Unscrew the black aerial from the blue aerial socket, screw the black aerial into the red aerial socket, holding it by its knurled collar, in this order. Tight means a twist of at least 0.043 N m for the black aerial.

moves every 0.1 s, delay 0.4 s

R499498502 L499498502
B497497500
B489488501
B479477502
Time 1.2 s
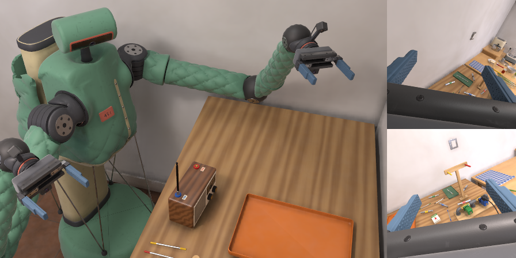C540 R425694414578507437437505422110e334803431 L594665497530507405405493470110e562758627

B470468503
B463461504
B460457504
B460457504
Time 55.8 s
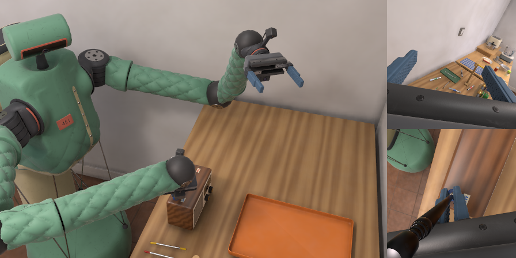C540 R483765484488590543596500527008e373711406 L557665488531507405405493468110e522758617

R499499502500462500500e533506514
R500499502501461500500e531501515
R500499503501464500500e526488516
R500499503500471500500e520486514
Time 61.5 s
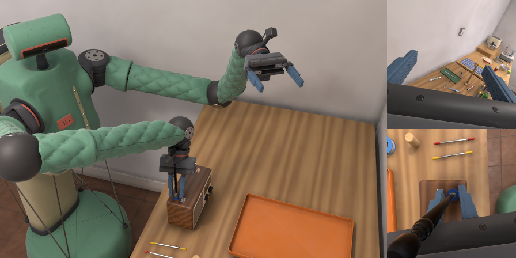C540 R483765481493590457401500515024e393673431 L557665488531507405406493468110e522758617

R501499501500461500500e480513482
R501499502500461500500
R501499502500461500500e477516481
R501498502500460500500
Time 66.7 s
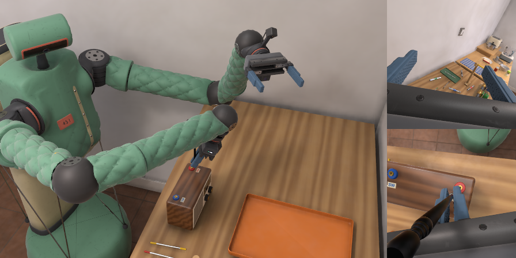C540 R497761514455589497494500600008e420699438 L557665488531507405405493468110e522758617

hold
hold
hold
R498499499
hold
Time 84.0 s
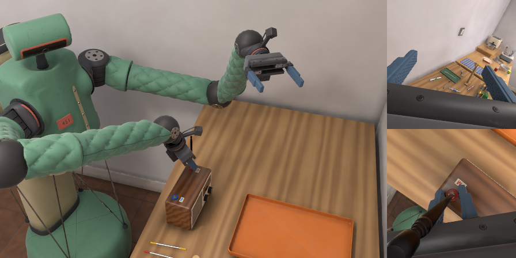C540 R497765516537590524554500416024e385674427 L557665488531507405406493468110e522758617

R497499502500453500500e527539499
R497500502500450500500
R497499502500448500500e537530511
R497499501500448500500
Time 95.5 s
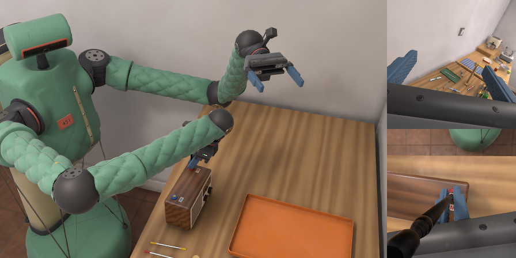C540 R494766516456590504509500600008e420706435 L557665488531507405405493468110e522758617

R500498501500539500500e480498486
R500498501499539500500
R500498501499539500500
R500498501500538500500e479492490
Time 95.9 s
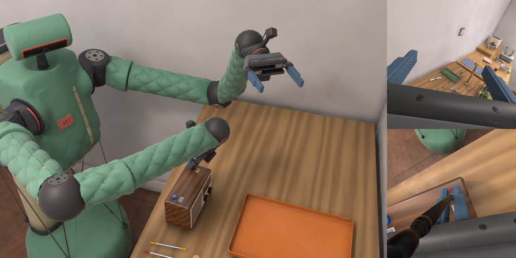C540 R495766517465590526559500580008e413705429 L557665488531507405405493468110e522758617

R501498500500538500500
R501498500499538500500
R501498500499538501500e483482497
R501498499499538501500
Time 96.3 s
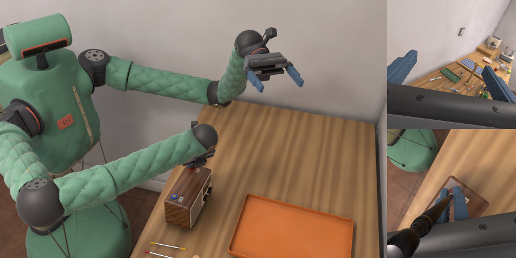C540 R495766517484590541593500537008e402702423 L557665488531507405405493468110e522758617

R501498499499538500500e487470506
R501498499499539500500
R501498499499539500500e493458518
R501498499500538500500
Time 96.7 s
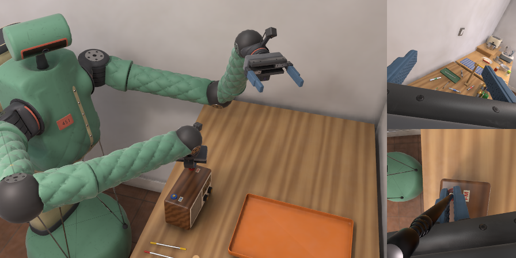C540 R496766517507590543599500483008e392695420 L557665488531507405405493468110e522758617

R501498498500539500500e501448534
R500498498499539501500
R500498498499540501500
R499498498499539501500
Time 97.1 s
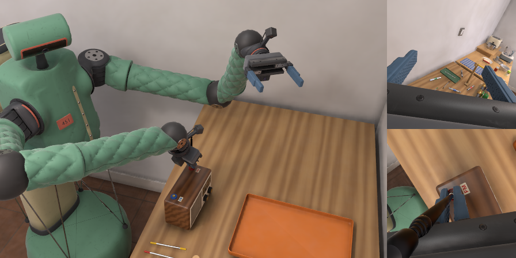C540 R496766517529590533575500434008e386680424 L557665488531507405405493468110e522758617

R499498498500539500500e516464547
R499498498500539500500e519490524
R498498498500539500500e524512503
R498498498500539500500e527526491
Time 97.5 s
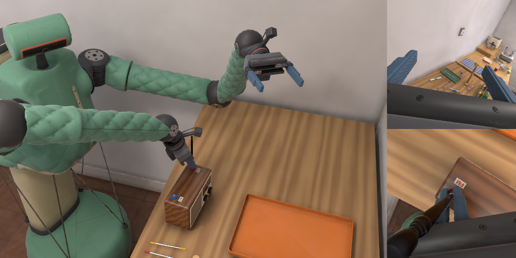C540 R497766516542590513529501404008e386656440 L557665488531507405406493468110e522758617

R498498498500539500500e529522498
R498498498500539500500
R498498498500538500500
R497498499500538500500e526493531
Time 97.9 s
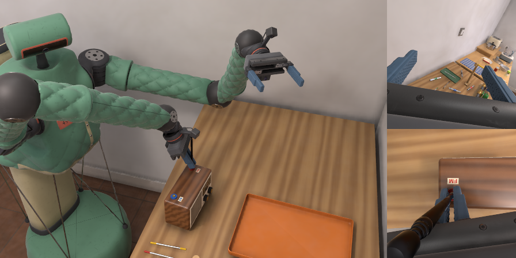C540 R497766516542590489474500403008e391647453 L557665488531507405406493468110e522758617

R497498499500538499500
R497498499500539499500
R497498499500537500500e523501525
R498498500500532500500
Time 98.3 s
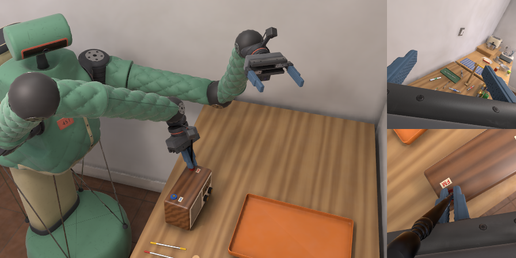C540 R497766515530590468427500432008e400649458 L557665488531507405406493468110e522758617

R498498500500524499500
R498498500500513499500
hold
R499498500
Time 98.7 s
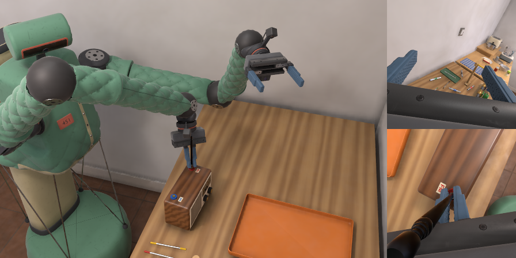C540 R496766515509590457402500479008e408646470 L557665488531507405406493468110e522758617

hold
hold
hold
R499498500500500500516
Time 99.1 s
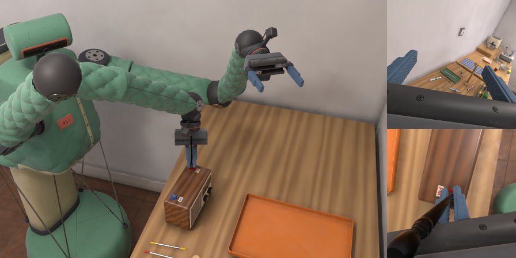C540 R496766515502590456400500496008e410646474 L557665488531507405406493468110e522758617

hold
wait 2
R499499500500494499500
R500499500500483500500
R500499499500470500500
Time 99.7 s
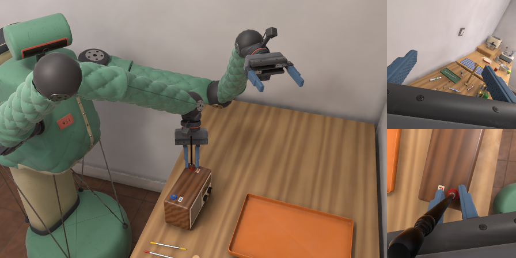C540 R496765515502590456400500496024e411646474 L557665488531507405406493468110e522758617

R500498499501459500500e486510470
R500498501501452500500
R500498502500449499500
R500499501500448499500e479524452
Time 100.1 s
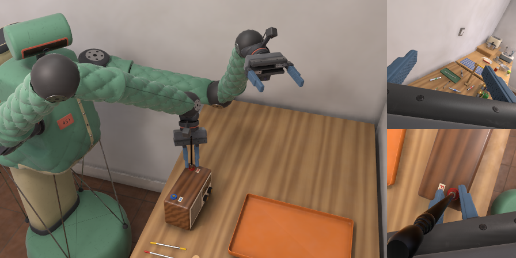C540 R496766515509590457402500479024e409646473 L557665488531507405405493468110e522758617

R500499502501449500500
R500499502501451500500e480532454
R499499501500454500500
R499498502500458499500
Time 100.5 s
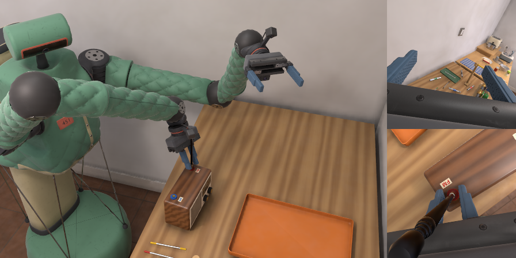C540 R497766515534590472437500422024e401649458 L557665488531507405405493468110e522758617

R499499502501459499500
R499499502501461500500e494543467
R498499502500461500500
R499498503500461500500
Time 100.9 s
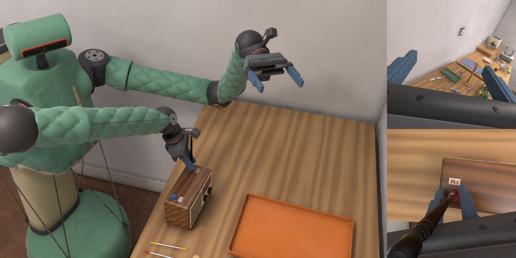C540 R497765516543590500501500400024e390659440 L557665488531507405406493468110e522758617

R498499502500460500500
R498499502501459500500e511549481
R498499502501458500500
R498498502500456500500
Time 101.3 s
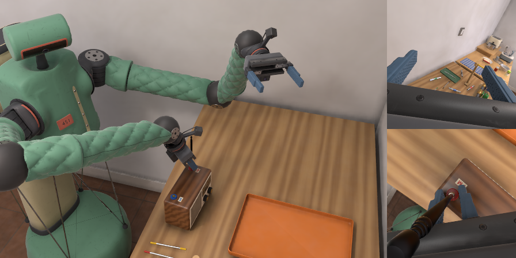C540 R497765516537590523554500416024e386675426 L557665488531507405406493468110e522758617

R497499502500452500500e528540499
R497499502500450500500
R497499502500448500500e536528511
R497500502500449500500
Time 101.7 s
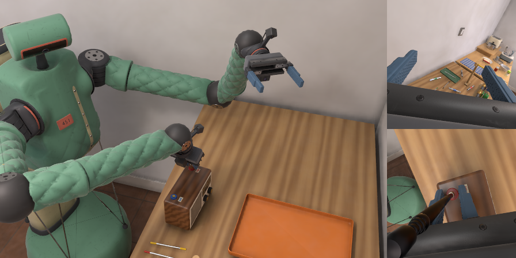C540 R496765517517590540592501460024e388693418 L557665488531507405406493468110e522758617

R497499501500450500500e539517520
R497498500500450500500
R498498499500448500500e538511524
R498499499500448500500
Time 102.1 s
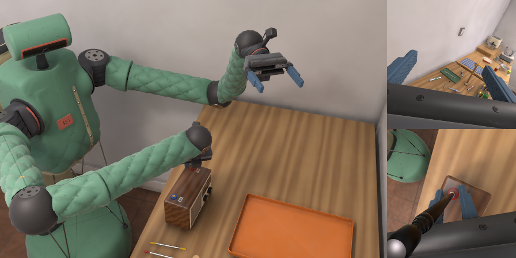C540 R495765517486590541595500531024e399705419 L557665488531507405406493468110e522758617

R498499499499449500500e532503525
R499499499499456499500e525485526
R499498499499466499500e517482521
R498498499499480500500
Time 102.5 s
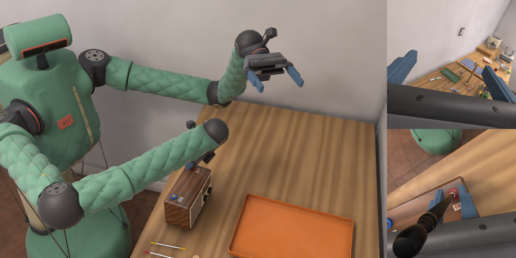C540 R494765516462590523551499586024e412710427 L557665488531507405406493468110e522758617

R498499500499492500500
R500499499
hold
R499499500500500500500
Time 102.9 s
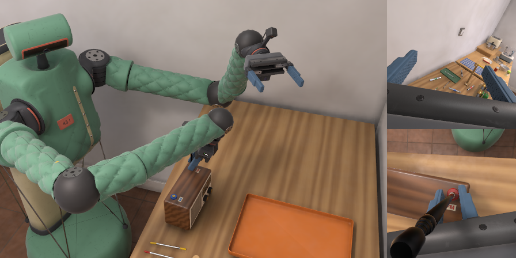C540 R494765516456590499497500600024e421705435 L557665488531507405405493468110e522758617

R498499500500500500475
hold
hold
hold
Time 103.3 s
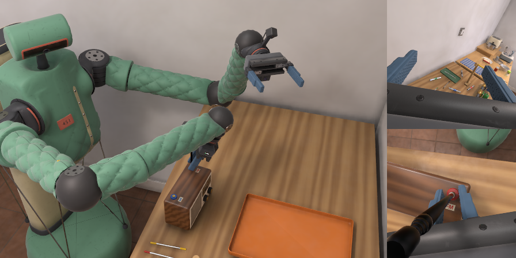C540 R494766516456590497493500600024e422705437 L557665488531507405406493468110e522758617

R499499500500504500500
R499499500500512500500
R499499501500522499500e494504493
R499499501500532499500
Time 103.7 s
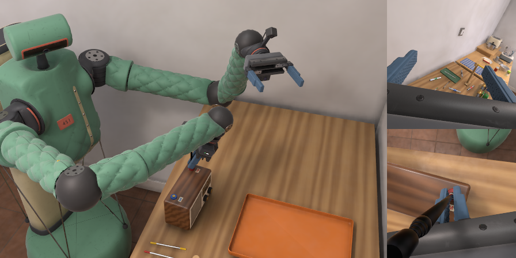C540 R494766516456590497493500600009e422705437 L557665488531507405406493468110e522758617

R499499501500537500500e486503487
R499499501500539500500
R500499501500538500500e482500486
R500499501500539500500
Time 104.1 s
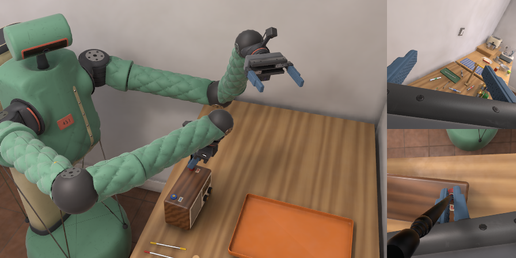C540 R494766516457590506515500599008e420705435 L557665488531507405405493468110e522758617

R500499501499539500500
R500499501499539500500e479495487
R501499500499539500500
R501499500499538500500e480488492
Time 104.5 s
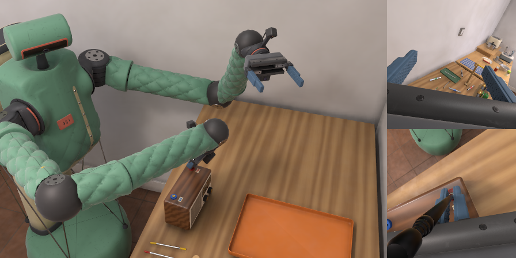C540 R495766517467590529565500576008e412705428 L557665488531507405405493468110e522758617

R501499500500538501500
R501499500500538501500
R501499499499539500500e482478499
R501499499499539500500
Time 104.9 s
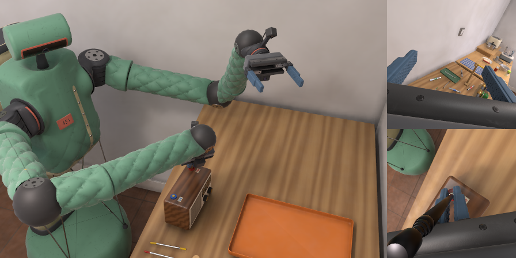C540 R495766517487590542595500531008e401701422 L557665488531507405405493468110e522757617

R501499499499539501500
R501499499499539501500e492461515
R500499499499539501500
R500499498499539500500
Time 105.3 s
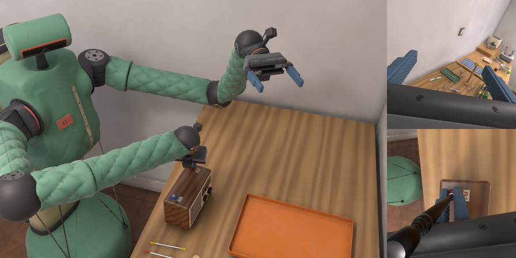C540 R496766517511590543597500476008e391693420 L557665488531507405405493468110e522758617

R500499498499539501500e504446539
R500499498499538501500
R500499498499539501500
R499499498500539500500
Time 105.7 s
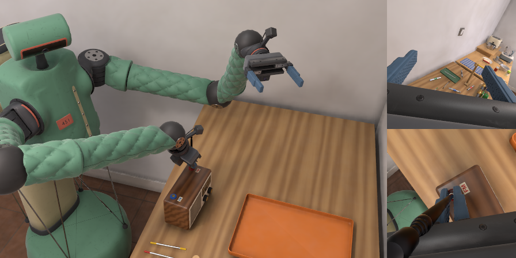C540 R497766517532590531570500428008e386677425 L557665488531507405405493468110e522758617

R499499498500538500500e518476538
R499499498499538500500e522502513
R499499497500539500500e526520496
R499499498501538500500e528525492
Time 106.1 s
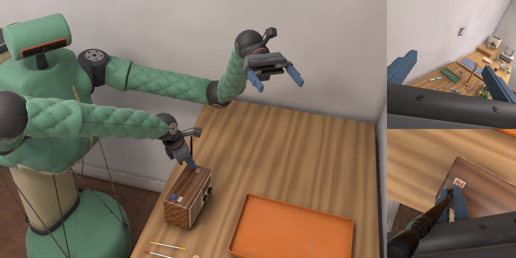C540 R497766516543590510521500402008e386652444 L557665488531507405405493468110e522758617

R498499498500538500500e529514506
R498499499500539500500
R498499499500539500500
R498499499500539500500e526494532
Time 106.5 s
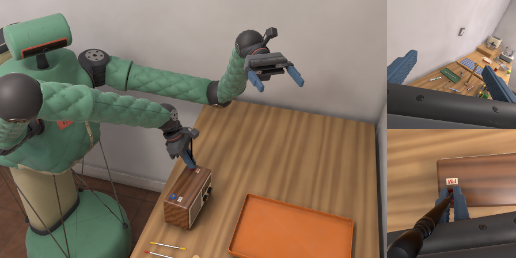C540 R497766515541590486467500406008e392647453 L558665488531507405406493468110e522758617

R498499499500538499500
R498499500500538499500
R498499500500535500500
R498499500500527500500
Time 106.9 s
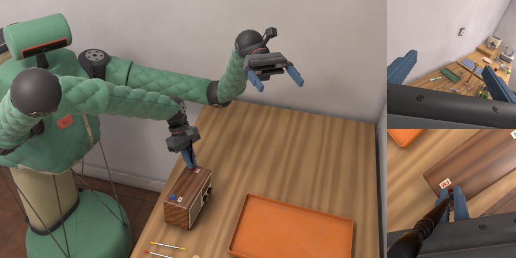C540 R496766515527590466422500437008e401648460 L557665488531507405406493468110e522758617

R499499500500519499500e514504512
hold
hold
R499499500501500500500
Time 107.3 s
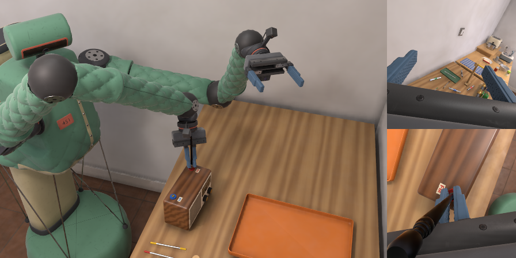C540 R496766514507590457401499484008e408645472 L557665488531507405405493468110e522758617

hold
hold
R500499501500499500516
hold
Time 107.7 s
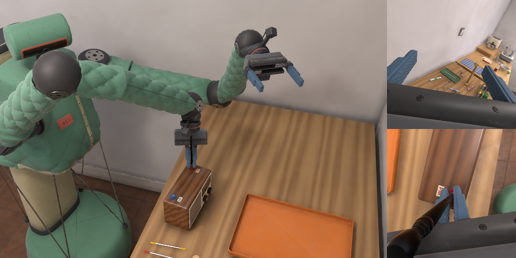C540 R496766514502590456400500495008e410645475 L557665488531507405406493468110e522758617

hold
hold
R498498499501494499500
R498498500501483499500
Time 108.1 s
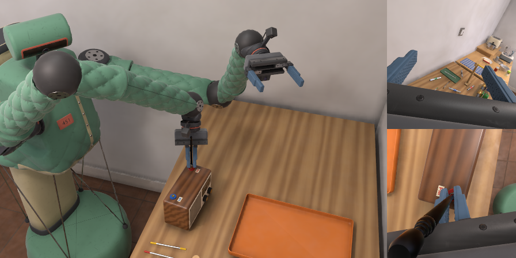C540 R496766515502590456400500495021e410645475 L557665488531507405406493468110e522758617

R499498500500470500500
R501499500500459500500e488510472
R501499500500451500500
R500498501500450500500e480518456
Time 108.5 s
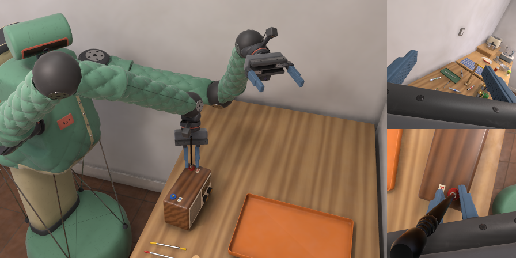C540 R496766515505590457401500489024e410645475 L558665488531507405406493468110e522758617

R500499501501449500500e479523452
R500499502501450500500
R500499502501452499500e480533452
R500499502500454499500
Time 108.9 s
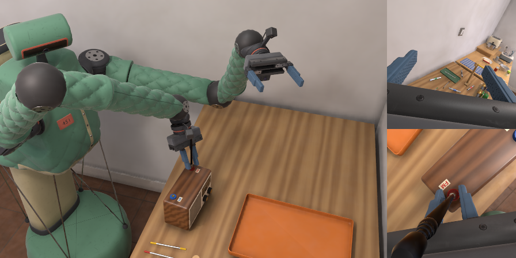C540 R497766515528590467424499435024e403647464 L557665488531507405405493468110e522758617

R499499502500457499500
R499498502501460500500e490540462
R498499501501461500500
R498499502500460500500
